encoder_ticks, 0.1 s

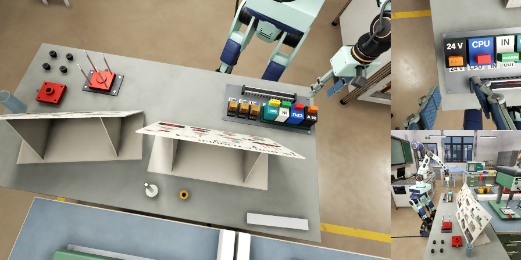R joints -38 25 8 116 -5 40 18, 335 305 146, 0 0 -100, 53 -85 0, 55. Torso joints 384. Base. Camera 936 108 778, -36 -15 -92, -50 86 5
1615,2328,2141,3363,1987,2505,2248,55,384,0,0,2048

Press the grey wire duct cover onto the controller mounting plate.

1613,2330,2140,3362,1985,2506,2250,55,384,-18,34,2003
